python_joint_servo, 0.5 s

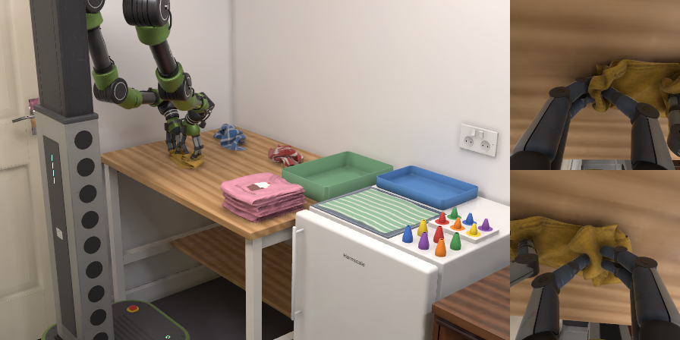R joints -38 32 41 42 -62 96, 489 184 35, 0 0 -100, 26 -97 0, 15, tips 0 -17 144, 12 15 146, -12 16 146. L joints 21 11 68 36 -97 64, 489 306 17, 0 0 -100, -7 -100 0, 0, tips 0 16 143, 12 0 146, -12 0 145. Torso joints 757. Base. Camera -1068 -2205 956, 59 74 -33, 78 -62 0
right.servo_j([-0.667, 0.551, 0.711, 0.735, -1.076, 1.679])
right.gripper.move(0.015)
right.move_thumb(0.000, -0.017, 0.144)
right.move_index(0.012, 0.015, 0.146)
right.move_middle(-0.012, 0.016, 0.146)
left.servo_j([0.362, 0.197, 1.195, 0.633, -1.698, 1.124])
left.gripper.move(0.000)
left.move_thumb(0.000, 0.016, 0.143)
left.move_index(0.012, 0.000, 0.146)
left.move_middle(-0.012, 0.000, 0.145)
torso.move(0.757)
base.move(0.000, 0.000, 0.000)

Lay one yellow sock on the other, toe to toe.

right.servo_j([-0.674, 0.500, 0.901, 0.691, -1.176, 1.786])
right.gripper.move(0.027)
right.move_thumb(0.000, -0.023, 0.146)
right.move_index(0.012, 0.021, 0.147)
right.move_middle(-0.012, 0.022, 0.147)
left.servo_j([0.361, 0.198, 1.187, 0.630, -1.691, 1.121])
left.move_thumb(0.000, -0.011, 0.128)
left.move_index(0.012, 0.025, 0.131)
left.move_middle(-0.012, 0.020, 0.132)
